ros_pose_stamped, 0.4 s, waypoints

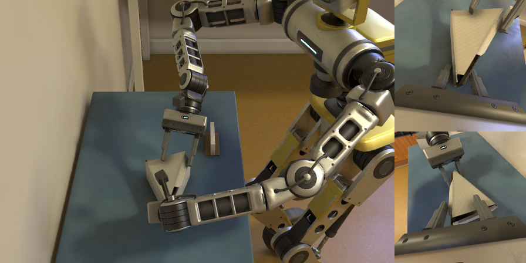R 491 31 851, 48 62 -63, 83 -54 11, 59. L 549 123 787, -20 -73 -66, -96 26 0, 41. Base. Camera 870 1052 1835, -30 -71 -63, -92 39 0
right_pose: {position: {x: 0.4914, y: 0.0309, z: 0.8507}, orientation: {x: -0.782, y: -0.449, z: -0.401, w: 0.163}}
right_gripper: {position: 0.0593}
left_pose: {position: {x: 0.5490, y: 0.1231, z: 0.7875}, orientation: {x: 0.552, y: -0.725, z: 0.252, w: 0.326}}
left_gripper: {position: 0.0415}
base: {forward: 0.0000, left: 0.0000, turn_left: 0.000}

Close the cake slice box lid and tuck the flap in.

right_pose: {position: {x: 0.4932, y: 0.0312, z: 0.8492}, orientation: {x: -0.800, y: -0.441, z: -0.373, w: 0.164}}
right_gripper: {position: 0.0579}
left_pose: {position: {x: 0.5503, y: 0.1230, z: 0.7865}, orientation: {x: 0.552, y: -0.725, z: 0.252, w: 0.327}}
base: {forward: -0.0001, left: 0.0000, turn_left: 0.000}
